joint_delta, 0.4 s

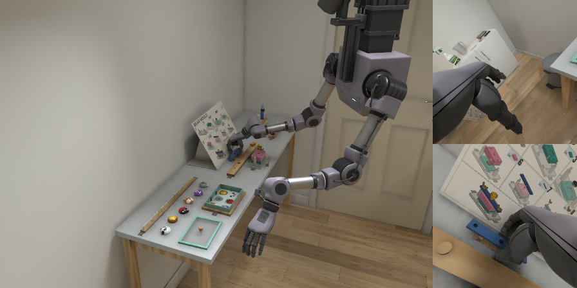R joints 6 19 73 -4 -46 38, 501 -481 40, 4 -2 -100, 85 -53 4, 39, tips 15 20 124, 23 74 125, 5 74 125, -11 40 66, -27 38 59. L joints 22 10 69 -15 -62 44, 590 425 118, 2 0 -100, -74 -67 -1, 96, tips 15 12 123, 26 -105 124, 5 -106 125, -16 -106 122, -40 -102 103. Torso joints 648. Base. Camera 867 1490 1048, -12 -90 -43, -99 14 -2

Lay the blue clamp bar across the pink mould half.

R507493467490526503492t500509499i499494499m500494499r500500499l500500499 B500500500
